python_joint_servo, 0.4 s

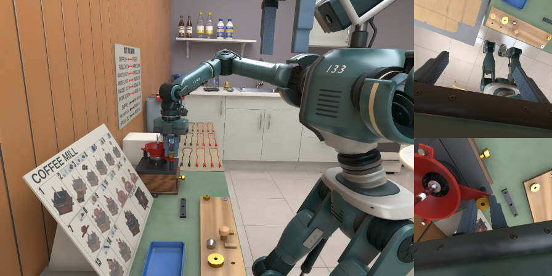R joints 105 44 -120 93 -79 70 155, 495 -252 910, 0 0 -100, -93 36 1, 21. L joints 145 53 -104 101 -51 113 -128, 349 261 1249, 0 0 -100, 0 -100 0, 110. Torso joints 390. Base. Camera 533 688 1224, -16 -95 -26, -99 16 3
right.servo_j([1.838, 0.776, -2.103, 1.620, -1.381, 1.225, 2.701])
right.gripper.move(0.021)
left.servo_j([2.530, 0.924, -1.818, 1.760, -0.893, 1.973, -2.236])
left.gripper.move(0.110)
torso.move(0.390)
base.move(0.000, 0.000, 0.000)

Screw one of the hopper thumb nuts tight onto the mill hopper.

right.servo_j([1.839, 0.774, -2.106, 1.618, -1.382, 1.222, 2.855])
right.gripper.move(0.036)
